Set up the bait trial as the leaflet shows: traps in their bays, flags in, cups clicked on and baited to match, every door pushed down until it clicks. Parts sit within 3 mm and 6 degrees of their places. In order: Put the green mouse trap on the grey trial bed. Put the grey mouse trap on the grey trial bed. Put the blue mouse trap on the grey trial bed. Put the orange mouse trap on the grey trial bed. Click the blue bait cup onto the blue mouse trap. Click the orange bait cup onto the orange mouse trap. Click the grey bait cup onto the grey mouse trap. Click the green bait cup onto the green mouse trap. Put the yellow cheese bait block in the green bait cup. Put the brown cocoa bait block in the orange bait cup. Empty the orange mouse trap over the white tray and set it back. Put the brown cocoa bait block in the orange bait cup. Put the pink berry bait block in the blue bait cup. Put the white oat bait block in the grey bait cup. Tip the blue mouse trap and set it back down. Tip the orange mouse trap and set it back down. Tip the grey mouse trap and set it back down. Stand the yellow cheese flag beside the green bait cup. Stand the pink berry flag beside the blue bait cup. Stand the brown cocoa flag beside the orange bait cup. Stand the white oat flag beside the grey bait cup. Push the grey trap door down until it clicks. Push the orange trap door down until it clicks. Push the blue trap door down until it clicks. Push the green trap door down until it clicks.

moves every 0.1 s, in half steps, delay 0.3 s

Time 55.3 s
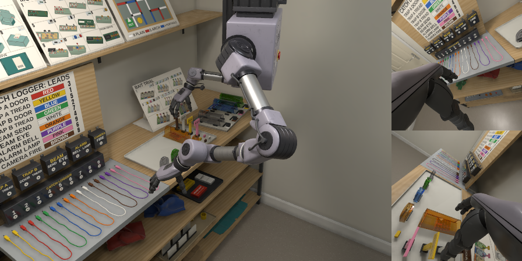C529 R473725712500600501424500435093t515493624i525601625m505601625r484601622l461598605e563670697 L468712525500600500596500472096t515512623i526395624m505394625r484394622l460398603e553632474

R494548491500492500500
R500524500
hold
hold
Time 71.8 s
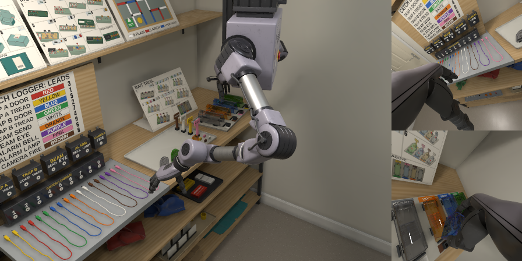C529 R537719761516598492508506599040t515518624i524581626m505566624r487568622l467569609e600633720 L468712525500600500596500472096t515512623i526395624m505394625r484394622l460398603e552632474

R572520571498554498500
R559540556500546498500
R537550531500530498500
R515548509
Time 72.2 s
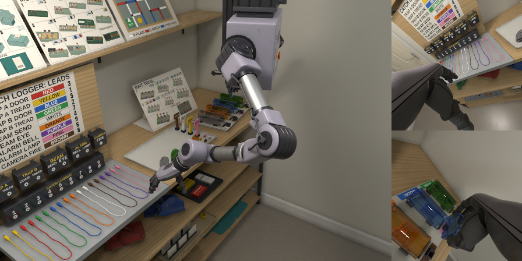C529 R551719775514598486545506589040t515518624i524581626m505566624r487568622l467569609e596627726 L468712525500600500596500472096t515512623i526395624m505394625r484394622l460398603e552632474

R502528500
hold
R498502502
hold
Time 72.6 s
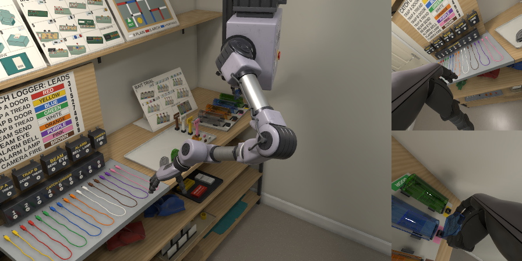C529 R559728783511598483564507576040t515518624i524581626m505566624r487568622l467569609e592641720 L468712525500600500596500472096t515512623i526395624m505394625r484394622l460398603e552632474

hold
hold
hold
R499518496500502498500
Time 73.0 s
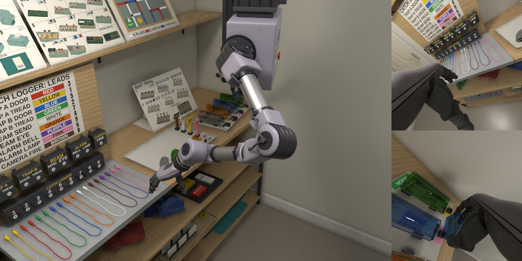C529 R559729783511598483564506577040t515518624i524581626m505566624r487568622l467569609e591644718 L468712525500600500596500472096t515512623i526395624m505394625r484394622l460398603e552632474

R497538493502502498500
R495556493
R498560500
R496552501
R496540499
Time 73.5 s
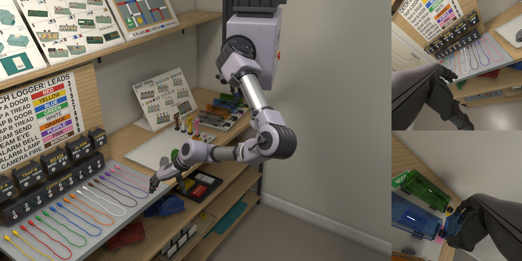C529 R559733782512598484564505576040t515518624i524581626m505566624r487568622l467569609e589648716 L468712525500600500596500472096t515512623i526395624m505394625r484394622l460398603e552632474

R498526500
R500520502
R502512502
R503504505
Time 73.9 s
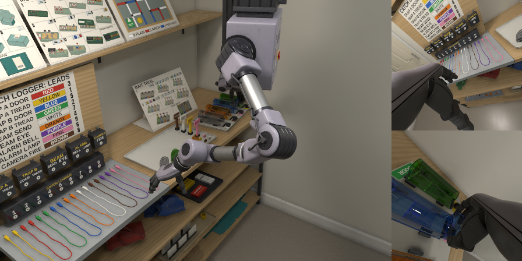C529 R558743782512598484564505576040t515518624i524581626m505566624r487568622l467569609e580657710 L468712525500600500596500472096t515512623i526395624m505394625r484394622l460398603e552632474

R505500507
R503500507
R501502504
R500504502
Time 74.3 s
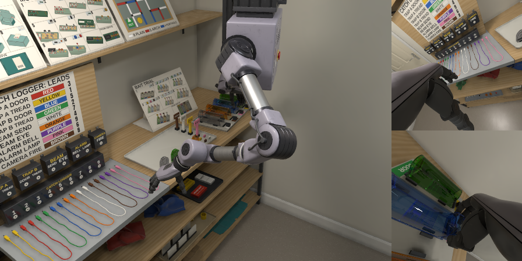C529 R559746782512598484564505576040t515518624i524581626m505566624r487568622l467569609e577659709 L468712525500600500596500472096t515512623i526395624m505394625r484394622l460398603e552632474

R498508498503500496500
R497508493507500495500
R496508491509500496500
R495506493511500496500
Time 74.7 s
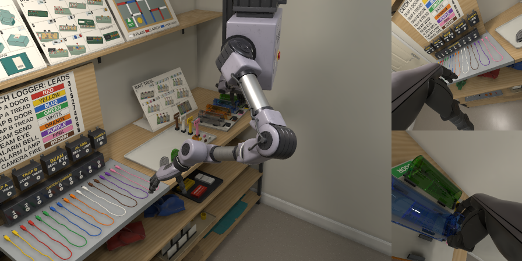C529 R559747783512598484564505576040t515518624i524581626m505566624r487568622l467569609e576659709 L468712525500600500596500472096t515512623i526395624m505394625r484394622l460398603e552632474

hold
R498502498502500498500
hold
hold
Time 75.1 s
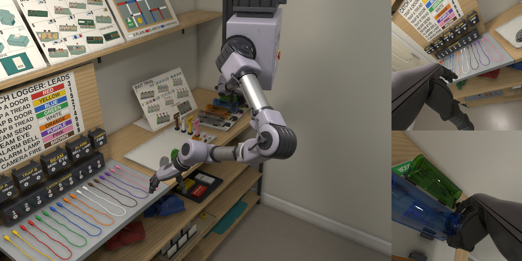C529 R558748782515598490564498576040t515518624i524581626m505566624r487568622l467569609e575662707 L468712525500600500596500472096t515512623i526395624m505394625r484394622l460398603e552632474

R498506498502500498500
R498510498
R496514497502500498500
R496514501
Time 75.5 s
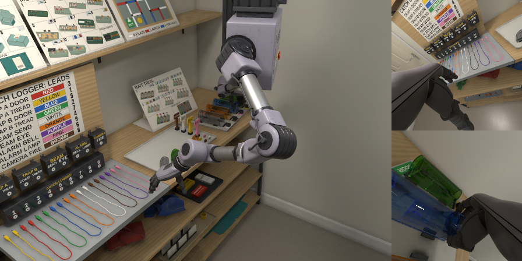C529 R558748782516598491564497576040t515519624i524581626m505566624r487568622l467569609e575662706 L468712525500600500596500472096t515512623i526395624m505394625r484394622l460398603e552632474

R496512501
R496514499
R496514499
R494512499
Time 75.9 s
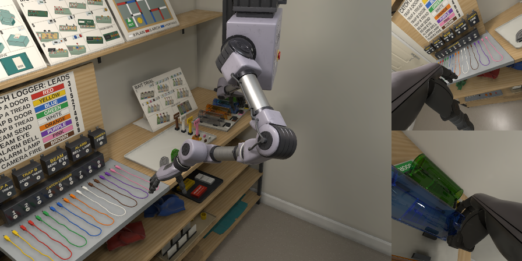C529 R558750782517598493565495576040t514519624i524581626m505566624r487568622l467569609e572663705 L468712525500600500596500472096t515512623i526395624m505394625r484394622l460398603e552632474

Rt504524495i498480497
R494512497
hold
hold
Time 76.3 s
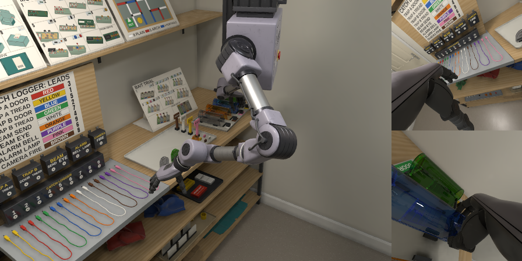C529 R558751783517598492565494576040t512518624i523580626m505566624r487568622l467569609e570664705 L468712525500600500596500472096t515512623i526395624m505394625r484394622l460398603e552632474

R499504496t504518497i499485498
R501500494t501506500i500495500
R503498496t500499500i500499500
R503494496i500499500m500501500r500501500l500501500
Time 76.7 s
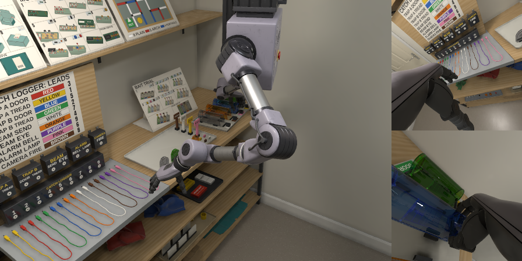C529 R558751783517598493565494576040t511519624i524581626m505566624r487568622l467569609e570664705 L468712525500600500596500472096t515512623i526395624m505394625r484394622l460398603e552632474

R502488498t499498500i500499500m500502500r500502500l500502500
R502478498i500499500
R500460500t499497500i500502500m500504500r500504500l499504500
R498444498500496500500t501493500i501506500m500510501r499508500l498508500
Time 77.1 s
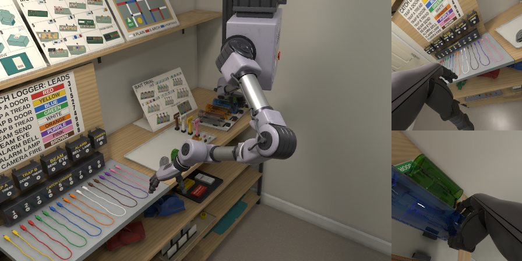C529 R558750782517598493565495576043t512517624i524583626m505567624r487568622l467569609e573663705 L468712525500600500596500472096t515512623i526395624m505394625r484394622l460398603e552632474

R488422488496486499500t502490500i501510499m500516501r499512500l497513500
R477414471492472500500t503490500i501510499m500517501r498517500l497515500
R465430450488456500500t502490501i501510500m500516501r499515500l497512499
R456460434486444499500t502490500i501509500m500514500r499515499l498509498
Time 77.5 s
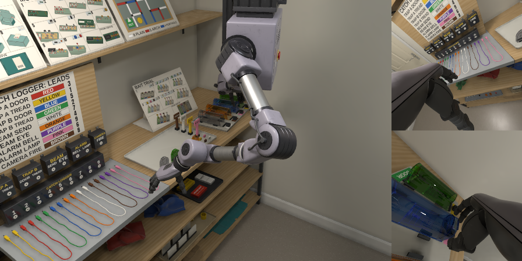C529 R557738781517598493561495579057t512511624i524588626m505577624r487576622l465578610e585657709 L468712525500600500596500472096t515512623i526395624m505394625r484394622l460398603e552632474

R449482427484440501500t501489500i501507500m500512500r499513499l498509496
R448490429484438501500t501491500i501506499m500509500r499510500l498507497
R450492429485436501500l498507497
R449494427487436504500i500501500r500502500l499506497
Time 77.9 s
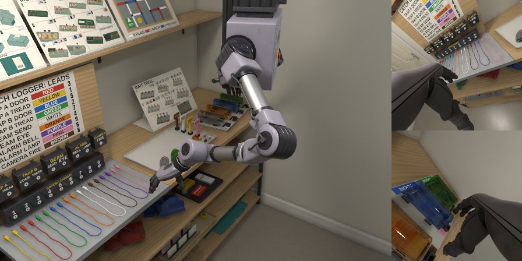C529 R550728771520598492535501594082t514500625i525600625m505594625r485593622l463590609e596647713 L468712525500600500596500472096t515512623i526395624m505394625r484394622l460398603e552632474

R450494429489436504500
R450496429489436504500i500498501
R451496427489434504500i500497501
R451496427491434504500
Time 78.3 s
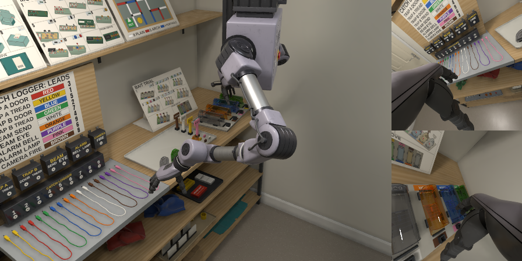C529 R540726756523597493491510599095t515492624i526604625m505601625r484601622l462596606e603643712 L468712525500600500596500472096t515512623i526395624m505394625r484394622l460398603e552632474

R450496429493432505500
R449496427493432507500
R450496429493434507500
R452498430495436507500
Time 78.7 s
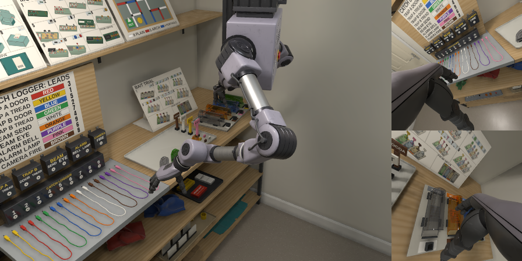C529 R529725740523597498442515580094t515492624i525601626m505601625r484601622l462595606e608644706 L468712525500600500596500472096t515512623i526395624m505394625r484394622l460398603e552632474

R452500430494436509500
R450500429496436509500
R452500432496436509500
R451500427496436509500
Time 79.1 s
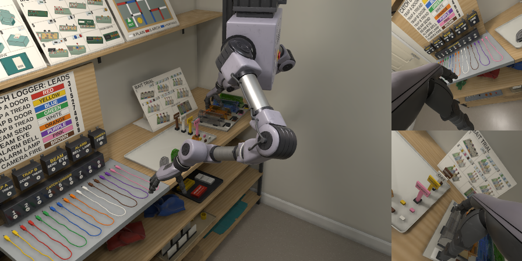C529 R520725727519598504414515549094t515492624i525601626m505601625r484601622l462595606e609647702 L468712525500600500596500472096t515512623i526395624m505394625r484394622l460398603e552632474

R452500430498436510500
R452502430500436510500
R453502428500436512500
R452502430500438512500
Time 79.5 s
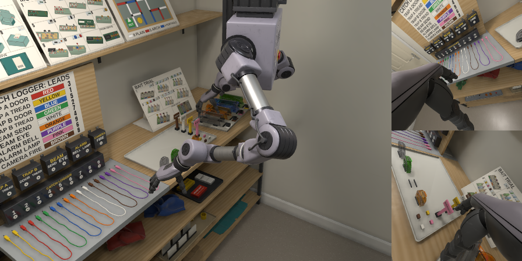C529 R510725713510599508401509506094t515492624i525601626m505601625r484601622l462595606e607654694 L468712525500600500596500472096t515512623i526395624m505394625r484394622l460398603e552632474

R452504430500438512500
R452510430502440511500
R459534439502448511500
R465558449500458508500
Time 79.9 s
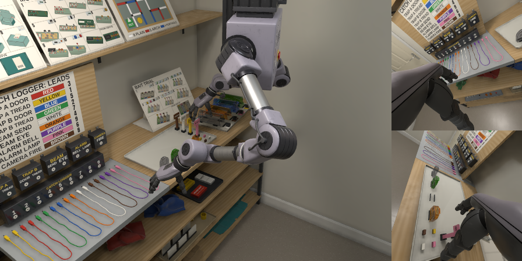C529 R500725698497599511408502462094t515492624i525601626m505601625r484601622l462595606e601663687 L468712525500600500596500472096t515512623i526395624m505394625r484394622l460398603e553632474

R479564470499474506500
R492552488
R500528500
R500512500500500500500
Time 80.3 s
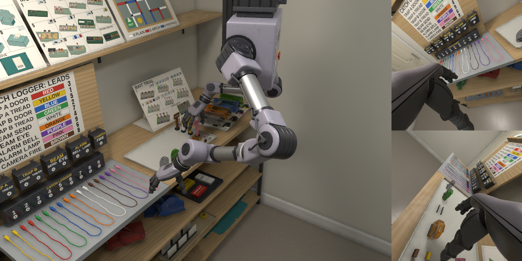C529 R492733687487599510426497433094t515492624i525601626m505601625r484601622l462595606e590672676 L468712525500600500596500472096t515512623i526395624m505394625r484394622l460398603e553632474

hold
R500500500
hold
hold
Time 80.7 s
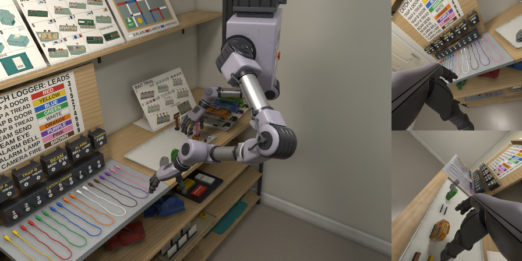C529 R491739686486599510427496431094t515492624i525601626m505601625r484601622l462595606e587674673 L468712525500600500596500472096t515512623i526395624m505394625r484394622l460398603e552632474

hold
R500522500t500503500i500499500m500496500r500497500l501496502
R500544498t500507500i500495500m500493500r501493500l502493503
R500558498t500509500i499492500m500490500r501490500l502490503
R500556500t500510500i499490499m500489500r501489500l502490501
R502544500t500511500i499491499m500489500r501489500l502489500
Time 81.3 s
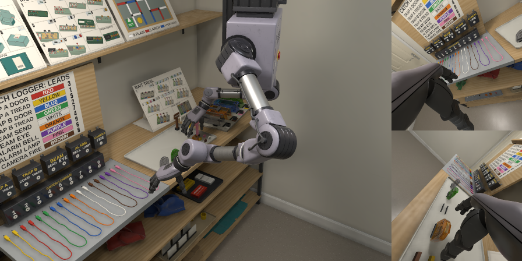C529 R491742686486599510427496431090t515494625i525600626m505599625r484600622l462593608e587674672 L468712525500600500596500472096t515512623i526395624m505394625r484394622l460398603e552632474

R500530500t500511500i499491500m500489500r501489500l502490499
R500516500t500511500i499490500m500489500r501489500l502491500
R500506500t500510500i499489500m500489500r501489500l501496500
Rt500510500i499489500m500495500r500495500l501497500
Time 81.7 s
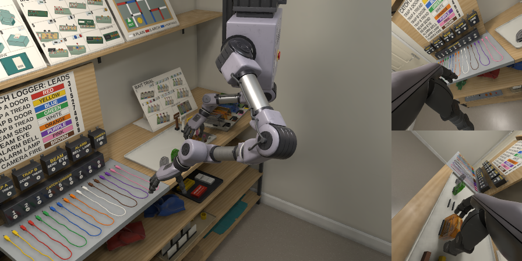C529 R491752686486599510427496432062t515508625i524587625m505584625r486584622l465578609e582676670 L468712525500600500596500472096t515512623i526395624m505394625r484394622l460398603e552632474

Rt500498500i500500499m500495500r500495500
Rt500503500i500498500m500499500l500499500
Rt501514498i499493499m500497499
R500496500t502525495i499487499m500496499l500501500
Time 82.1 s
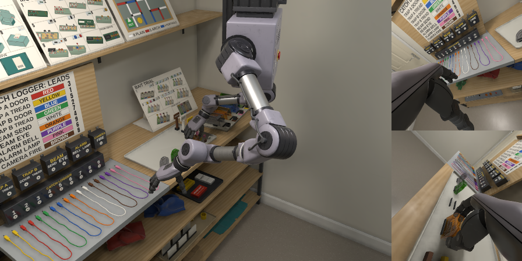C529 R491753686486599510427496431047t515515625i523580626m505575625r487575622l467573609e582676670 L468712525500600500596500472096t515512623i526395624m505394625r484394622l460398603e552632474

R500476500t502525494i499485498m500495498
R502450502t503525494i498481497m500493499r500499500l500499500
R504420509500508500500t504522495i498478497r500496500l501496500
R511406516498520498500i498477496
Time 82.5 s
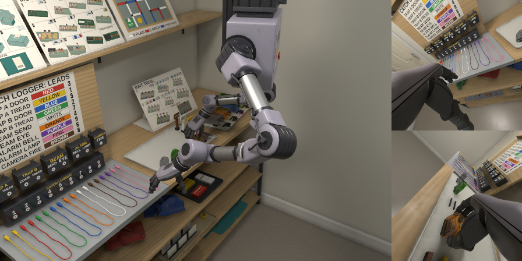C529 R491753686486599510427496432042t514519624i524582626m505571624r487573622l467573609e582676670 L468712525500600500596500472096t515512623i526395624m505394625r484394622l460398603e552632474

R523414531498536498500
R532430545498552498500
R537458550498560498500
R537480552498562498500
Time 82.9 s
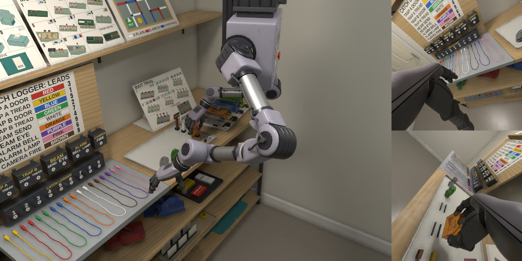C529 R493736688488599511421497439039t514520624i524582626m505565624r487569622l467569609e589673673 L468712525500600500596500472096t515512623i526395624m505394625r484394622l460398603e552632474

R538494554500564498500
R540498557500564498500
R540500555500564498500
R540500555501564496500
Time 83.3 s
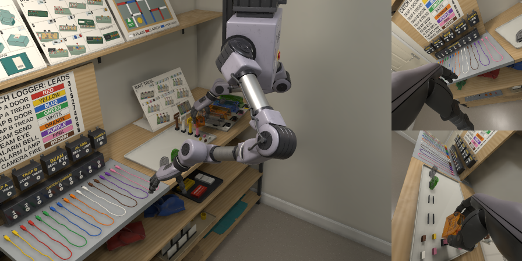C529 R500728698495599513403498476039t514520624i524582626m505565624r487569622l467569609e601666678 L468712525500600500596500472096t515512623i526395624m505394625r484394622l460398603e552632474

R538498554501564496500
R538498556501564496500
R540500557500564498500
R540500557500564498500
